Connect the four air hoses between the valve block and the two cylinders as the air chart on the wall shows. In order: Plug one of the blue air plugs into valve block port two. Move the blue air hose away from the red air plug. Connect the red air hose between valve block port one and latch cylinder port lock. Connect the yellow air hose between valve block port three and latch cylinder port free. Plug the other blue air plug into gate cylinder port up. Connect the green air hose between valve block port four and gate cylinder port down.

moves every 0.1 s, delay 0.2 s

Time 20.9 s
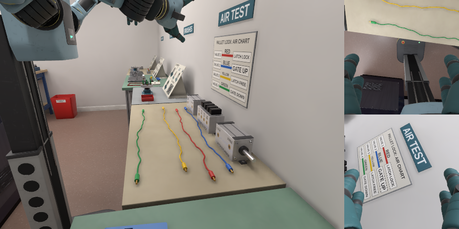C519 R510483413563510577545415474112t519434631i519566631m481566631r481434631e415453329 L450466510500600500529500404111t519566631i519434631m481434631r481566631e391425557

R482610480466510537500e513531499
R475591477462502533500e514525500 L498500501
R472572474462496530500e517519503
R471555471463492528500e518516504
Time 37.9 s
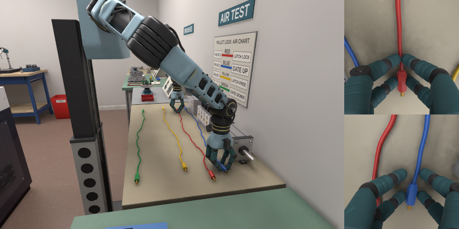C519 R537597398500600500595500531015t519500631i519531631m481530631r481500631e484494369 L506597556500600500401500486000t519507632i519491632m481488630r481513631e458493591

Ri500494500m500500499
Ri500494500
Ri500494500
R498501500i500494499
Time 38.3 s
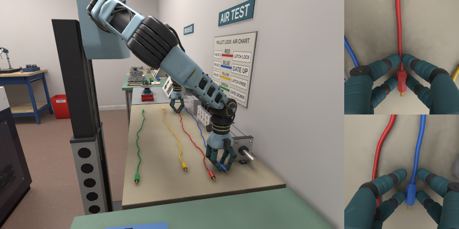C519 R537597398500600500595500531011t519500631i519527632m481530631r481499631e484494369 L506597556500600500401500486000t519507632i519491632m481488630r481513631e458493591

Ri500494499
Ri500494499
Ri500495500m500500501
Ri500495500
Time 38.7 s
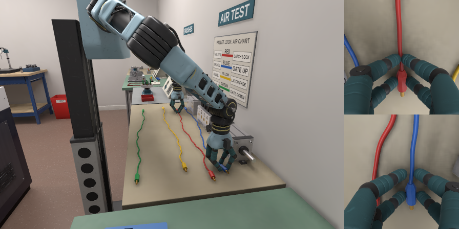C519 R537597398500600500595500531007t519500631i519523631m481530631r481500631e484494369 L506597556500600500401500486000t519507632i519491632m481488630r481513631e458493591

Ri500495500
Ri500494500
hold
Ri500494499
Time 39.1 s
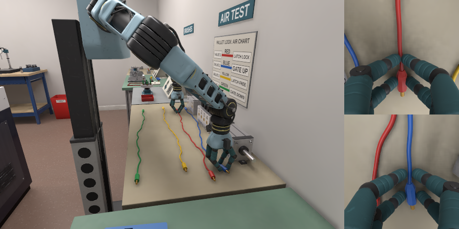C519 R537597398500600500595500530005t519500631i519521632m481530631r481499631e484494369 L506597556500600500401500486000t519507632i519491632m481488630r481513631e458493591

Ri500493499
hold
hold
Ri500493499
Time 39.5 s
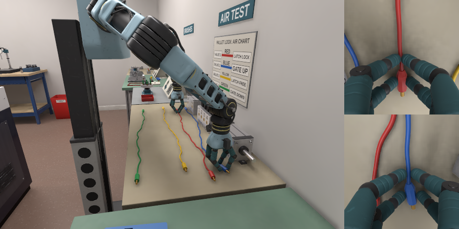C519 R537597398500600500595499530004t519500631i519520632m481530632r481499631e484494369 L506597556500600500401500486000t519507632i519491632m481488630r481513631e458493591

hold
hold
Ri500493499
hold
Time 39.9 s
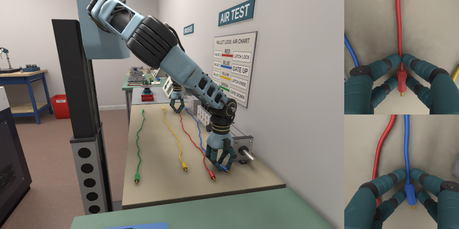C519 R537597398500600500595499530004t519499631i519519632m481530632r481499631e484494369 L506597556500600500401500486000t519507632i519491632m481488630r481513631e458493591

Ri500492499
Rt500503499i500493498m500494499r500505498
Rt500510495i500482493m500483496r500515492
Rt500517490i500472486m500472491r500524484
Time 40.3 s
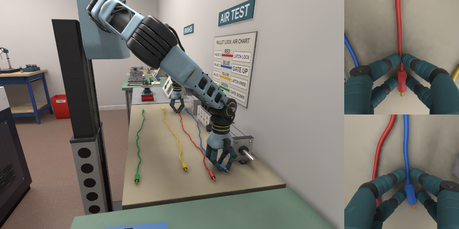C519 R537597398501600500595499530003t519499631i519519632m481530632r481499631e484494369 L506597556500600500401500486000t519507632i519491632m481488630r481513631e458493591

Rt500519488i500468483m500469488r500527481
hold
R499500500t500511492i500475488m500475492r500517488
R499499500t500494498i500489496m500485497r500497497
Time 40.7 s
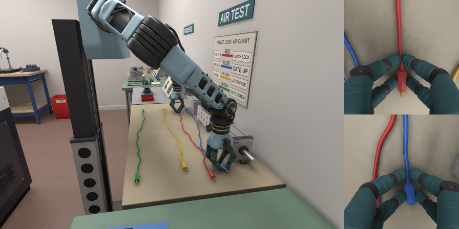C519 R537597398500600500595499530002t518500631i519518632m481527631r481501631e484494369 L506597556500600500401500486000t519507632i519491632m481488630r481513631e458493591

R499499500500498500500t500482500i500501499m500493500r500481500
R500499501t500480501i500505500m500495500r500479500
R501499502500497500500t500482501i500508501r500481500
R502499503500496500500t500492500i500505500r500489500
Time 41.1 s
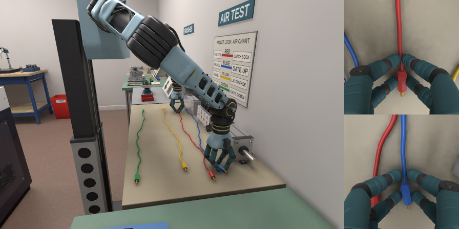C519 R537597398500600500595500532015t519486631i519516631m481520631r481487631e484494369 L506596556500600500401500486000t519507632i519491632m481488630r481513631e458493591

R502499503500495500500t500499500i500502500r500497500
R502499503500495500500r500501500
R502499502499495500500
R502500502499496500500
